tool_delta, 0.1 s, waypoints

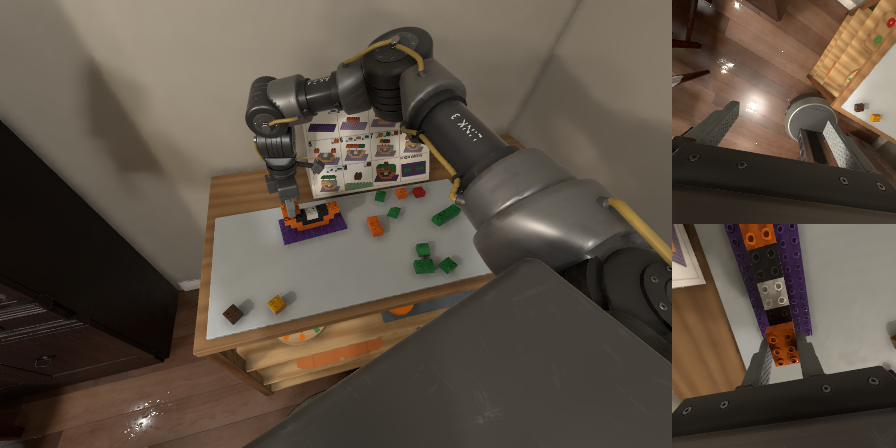R -125 512 487, 0 100 0, 32 0 -95, 31. L -573 240 105, 0 100 0, 87 0 50, 110. Base. Head -30 50. Camera 615, 0 77 64, 100 0 0

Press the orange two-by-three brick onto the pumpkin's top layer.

R500500499500501498469 L500499501 B500500500 E502500
